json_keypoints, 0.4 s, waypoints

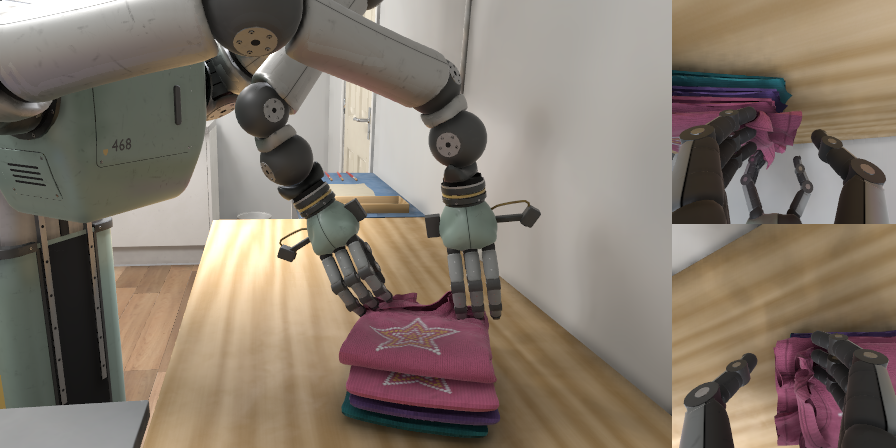R 610 127 97, 19 9 -98, 21 -98 -5, 63, tips 0 -41 145, 23 39 147, 0 39 147, -23 41 147. L 462 97 95, 56 16 -81, -21 98 5, 63, tips 0 41 145, 23 -40 147, 0 -40 146, -23 -40 146. Base. Camera 687 -607 398, -37 89 -27, 92 39 3
{"right": {"points": [587.8, 116.1, 214.7, 601.4, 167.7, 99.6, 618.8, 87.1, 95.1], "thumb": [0.0, -40.9, 145.4], "index": [23.0, 39.2, 146.7], "middle": [0.0, 39.4, 146.7], "ring": [-23.0, 40.6, 146.7]}, "left": {"points": [395.4, 78.2, 193.0, 453.5, 137.9, 97.1, 471.1, 56.5, 93.3], "thumb": [0.0, 41.2, 144.8], "index": [23.0, -39.9, 147.0], "middle": [0.0, -39.8, 146.3], "ring": [-23.0, -39.5, 146.5]}, "base": [0.0, 0.0, 0.000]}

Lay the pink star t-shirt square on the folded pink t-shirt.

{"right": {"points": [587.2, 122.6, 214.2, 598.4, 174.9, 99.0, 615.9, 93.5, 93.9], "thumb": [0.0, -41.3, 145.4], "index": [23.0, 39.6, 146.8], "middle": [0.0, 39.9, 146.8], "ring": [-23.0, 39.2, 147.2]}, "left": {"points": [397.2, 85.1, 193.3, 453.4, 145.1, 96.4, 470.8, 63.7, 92.0], "thumb": [0.0, 41.6, 144.3], "index": [23.0, -38.3, 146.8], "middle": [0.0, -39.5, 146.2], "ring": [-23.0, -39.6, 146.1]}}
